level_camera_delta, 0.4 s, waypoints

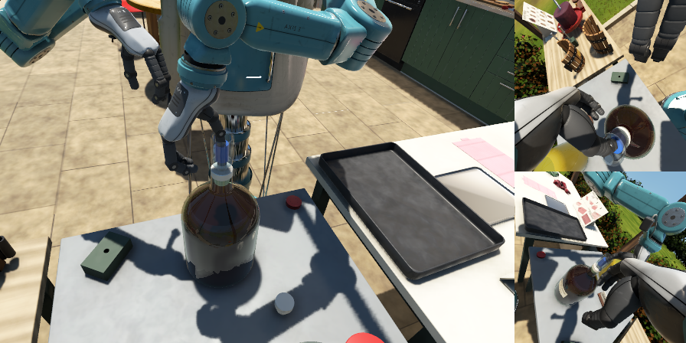R -184 274 526, 0 100 0, 82 0 -57, 55, tips 15 11 124, 21 82 125, 4 82 125. L -62 320 408, 36 89 27, 73 -45 51, 50, tips 15 -14 124, 21 -79 125, 4 -79 125. Base. Camera 671, 6 66 75, 100 -9 0

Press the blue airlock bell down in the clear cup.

R500500500500500500501t500499500i500500500m500500500 L500502498500500500499t500500500i500500500m500500500
